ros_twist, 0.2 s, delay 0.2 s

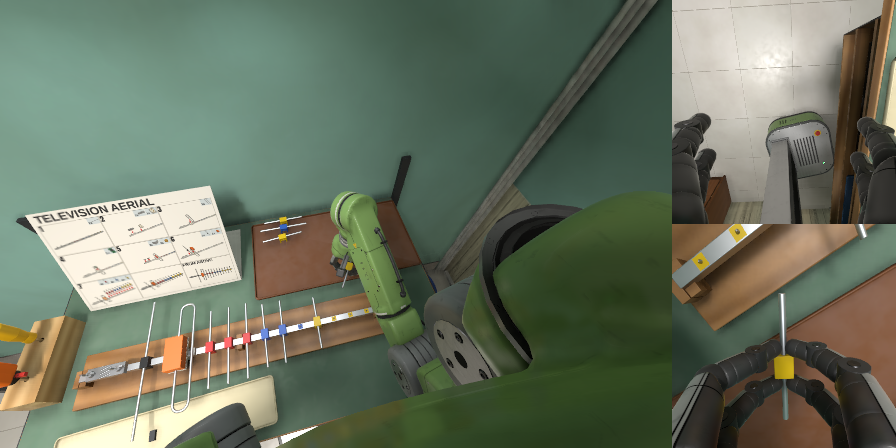R 376 -201 87, 1 -1 -100, 68 74 0, 2, tips 18 -9 146, 18 9 146, -18 9 145, -18 -9 146. L 19 541 134, 0 0 -100, 96 -28 0, 126, tips 18 74 147, 18 -74 147, -18 -74 147, -18 74 147. Base. Head -25 55. Camera 96 -29 760, 52 -24 -82, -42 -91 0

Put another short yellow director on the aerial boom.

right_twist: {linear: {x: -0.170, y: 0.149, z: 0.002}, angular: {x: -0.01, y: -0.01, z: 0.84}}
right_gripper: {position: 0.000}
right_thumb: {thumb_x: 0.000, thumb_y: 0.000, thumb_z: 0.000}
right_index: {index_x: 0.000, index_y: 0.000, index_z: 0.000}
right_middle: {middle_x: 0.000, middle_y: 0.000, middle_z: 0.000}
right_ring: {ring_x: 0.000, ring_y: 0.000, ring_z: 0.000}
left_twist: {linear: {x: -0.002, y: 0.001, z: 0.000}, angular: {x: 0.00, y: 0.00, z: 0.00}}
left_gripper: {position: 0.126}
left_thumb: {thumb_x: 0.000, thumb_y: 0.000, thumb_z: 0.000}
left_index: {index_x: 0.000, index_y: 0.000, index_z: 0.000}
left_middle: {middle_x: 0.000, middle_y: 0.000, middle_z: 0.000}
left_ring: {ring_x: 0.000, ring_y: 0.000, ring_z: 0.000}
cmd_vel: {linear: {x: 0.000, y: 0.000}, angular: {z: 0.00}}
head: {pan: 0.00, tilt: 0.00}
